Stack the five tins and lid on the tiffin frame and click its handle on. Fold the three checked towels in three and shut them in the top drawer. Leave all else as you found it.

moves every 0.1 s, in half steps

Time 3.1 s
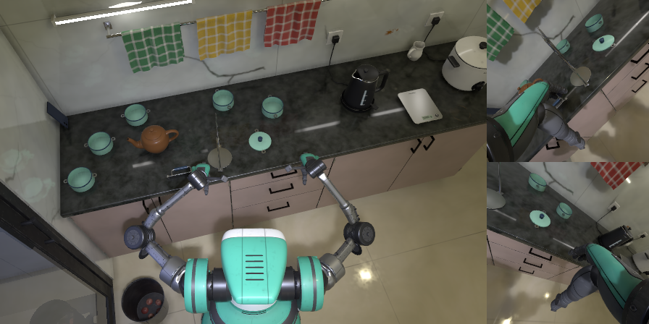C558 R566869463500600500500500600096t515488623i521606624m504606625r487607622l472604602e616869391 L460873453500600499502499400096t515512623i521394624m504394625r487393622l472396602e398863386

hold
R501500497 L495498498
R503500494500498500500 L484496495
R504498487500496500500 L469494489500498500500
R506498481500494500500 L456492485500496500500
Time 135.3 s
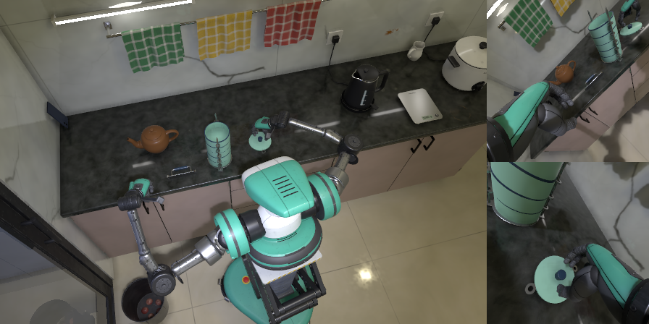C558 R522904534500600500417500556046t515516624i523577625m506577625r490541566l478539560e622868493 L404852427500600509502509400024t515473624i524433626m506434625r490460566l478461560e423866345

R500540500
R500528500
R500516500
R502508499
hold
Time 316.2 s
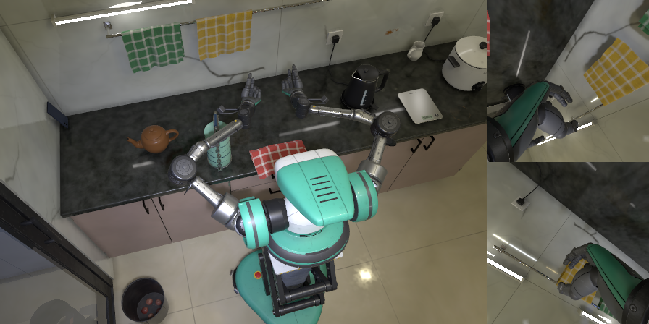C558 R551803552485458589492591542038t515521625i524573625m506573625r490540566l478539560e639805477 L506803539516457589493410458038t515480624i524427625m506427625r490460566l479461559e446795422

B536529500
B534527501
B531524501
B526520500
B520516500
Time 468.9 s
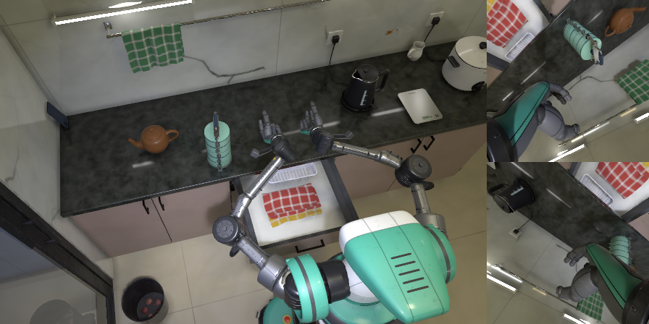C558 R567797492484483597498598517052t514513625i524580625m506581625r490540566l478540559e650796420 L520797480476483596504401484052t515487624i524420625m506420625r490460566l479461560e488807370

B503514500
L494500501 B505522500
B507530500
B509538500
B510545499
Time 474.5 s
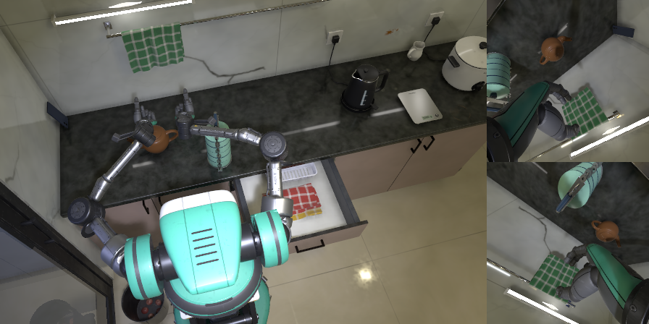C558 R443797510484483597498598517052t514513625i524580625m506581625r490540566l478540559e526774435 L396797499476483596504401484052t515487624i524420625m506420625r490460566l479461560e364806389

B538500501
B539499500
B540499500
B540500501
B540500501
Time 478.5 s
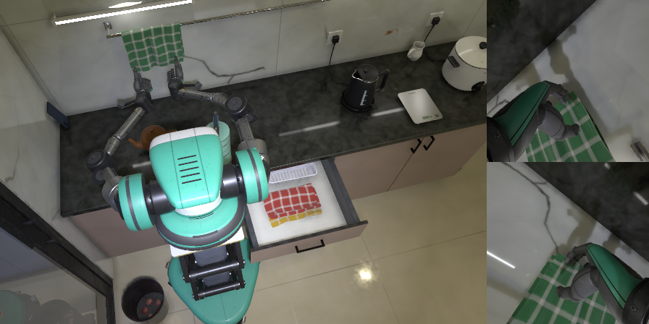C558 R422828586485471594496596529052t514513625i524580625m506581625r490540566l478540559e496796491 L376831574477463590509407464052t515487624i524420625m506420625r490460566l479461560e361824446

Re499498498 L500506500
hold
hold
R500498500
hold
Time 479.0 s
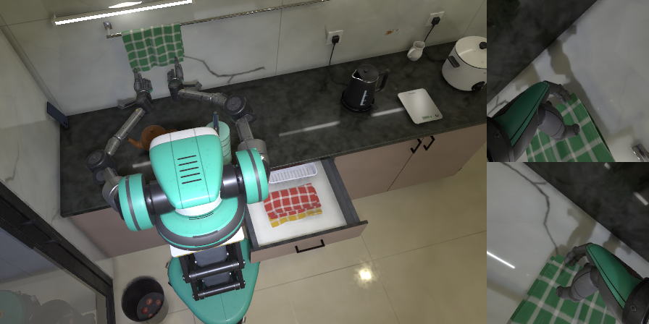C558 R422828586485471594496596529052t514513625i524580625m506581625r490540566l478540559e496796491 L376832574477463590509407464052t515487624i524420625m506420625r490460566l479461560e361824446

hold
R500502500 L500502500
R501504502503500501500 L501504502
R500508504 L503508505502500499500
R500512504503500501500 L504512507503500501500
R501516506 L504516507503500501500
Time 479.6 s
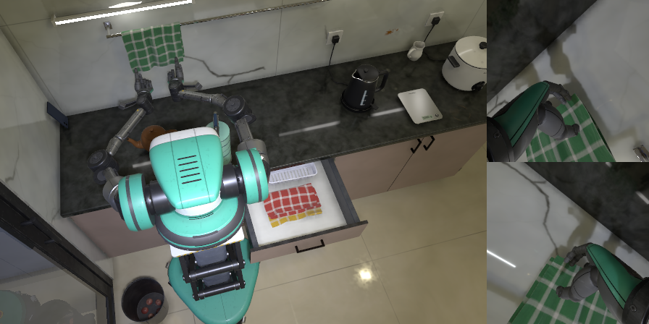C558 R422830587485470594495595530052t514513625i524580625m506581625r490540566l478540559e495797491 L376834575477462589510408463052t515487624i524420625m506420625r490460566l479461560e363825446

R501518506504498500500 L505518509503500501500
R500520509505498502500 L504518512503500501500
R500520509504500500500 L503516514503500501500
R498516513503500501500 L502512517
R496512518503500501500 L497508520
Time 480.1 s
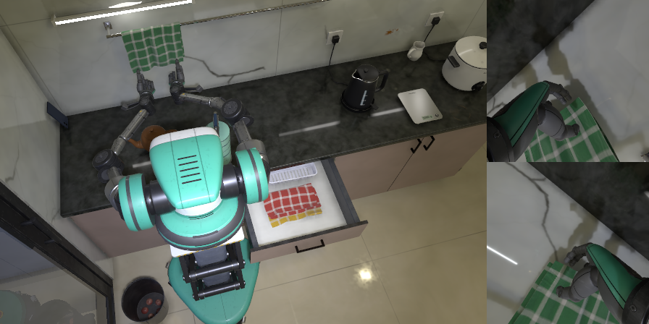C558 R422835590484466593494594533052t514513625i524580625m506581625r490540566l478540559e492802490 L377838578477459589510409461052t515487624i524420625m506420625r490460566l479461560e367827449

R497506520 L495504521
R495500521 L493500522
R495498521 L496500522
R492498520 L495500521
R496494518 L496494518
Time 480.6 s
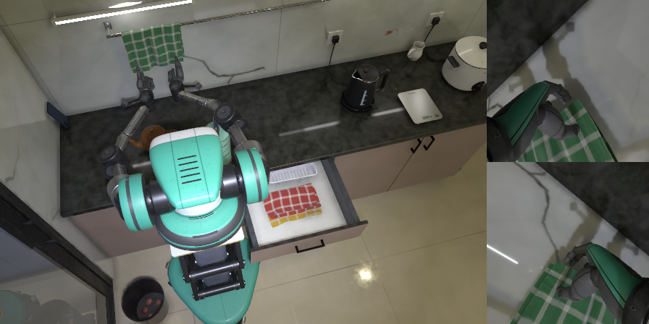C558 R421836596485465593494594534052t514513625i524580625m506581625r490540566l478540559e485806488 L376839584477459589510409461052t515487624i524420625m506420625r490460566l479461560e372826453

R498488513 L496486513
R499482507 L499480507
R499478503e504502500 L500476500
R499476498 L501474497
R502478495 L502476495
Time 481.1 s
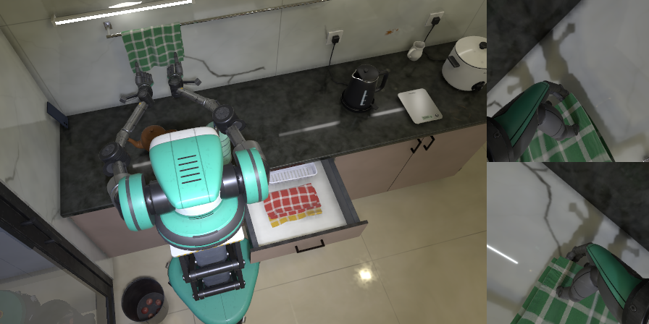C558 R420831598485466593494594534052t514513625i524580625m506581625r490540566l478540559e484806487 L375834586477460589510409461052t515487624i524420625m506420625r490460566l479461560e373823454

R503480489 L503480489
R505484484 L502484483
R506488481 L505488479502500499500
R505490479 L504490478
R504490482 L506490481
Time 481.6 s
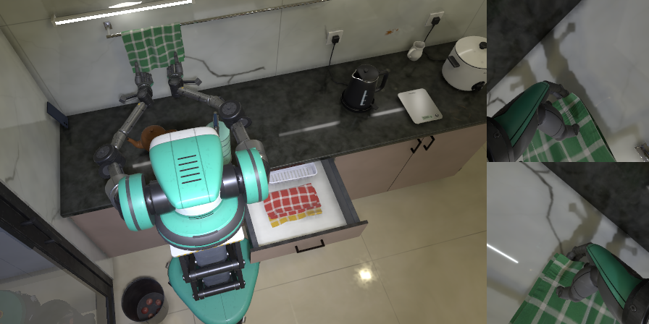C558 R421828593484466593494594534052t514513625i524580625m506581625r490540566l478540559e491802490 L376830582477459588510409460052t515487624i524420625m506420625r490460566l479461560e368823451

R505490484 L503490485
R502492487 L502492487
R503494492 L502492490
R501494493 L503494494
L502496495
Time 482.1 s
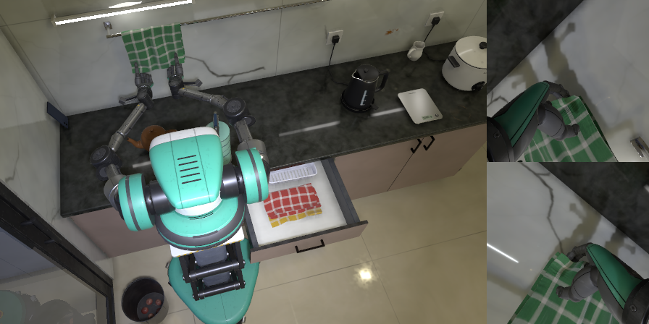C558 R422826590485465593494594534052t514513625i524580625m506581625r490540566l478540559e494800491 L377828579477459588510409460052t515487624i524420625m506420625r490460566l479461560e365823449

R501498497
hold
hold
hold
hold
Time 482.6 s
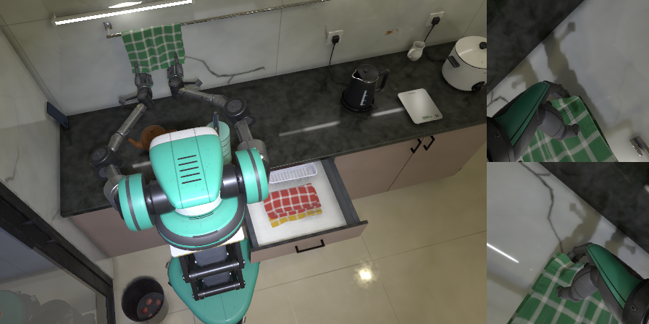C558 R422825590485465593494594534052t514513625i524580625m506581625r490540566l478540559e495800491 L377828578477459588510409460052t515487624i524420625m506420625r490460566l479461560e365823449

hold
hold
hold
hold
hold
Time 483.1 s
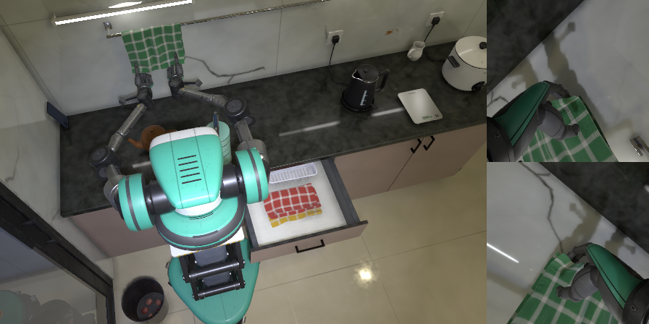C558 R422826590485465593494594534052t514513625i524580625m506581625r490540566l478540559e495800491 L377828578477459588510409460052t515487624i524420625m506420625r490460566l479461560e365823449

hold
hold
hold
R500500496 L501500497
R503502492 L503500492
R506502486 L503500485
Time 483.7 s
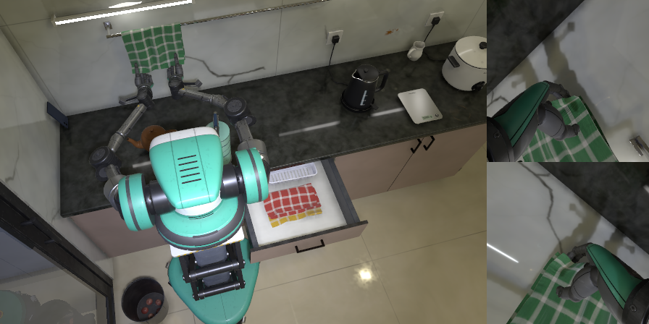C558 R422826589485465593494594534052t514513625i524580625m506581625r490540566l478540559e495800491 L377828578477459588510409460052t515487624i524420625m506420625r490460566l479461560e364823449

R505504479 L505500479
R506504477 L507502478
R506504477 L506502477
R506504481 L507502478
R505504484 L504502482
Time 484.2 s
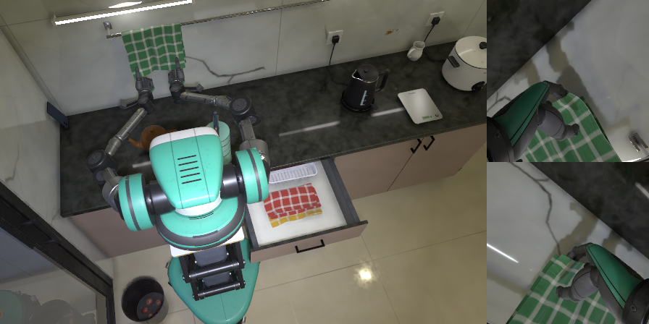C558 R424827584485465593494594534052t514513625i524580625m506581625r490540566l478540559e500800492 L379829572477459588510409460052t515487624i524420625m506420625r490460566l479461560e361825445

R502502487499500498500 L503500489
R503502492 L502498495
L501500497
hold
hold
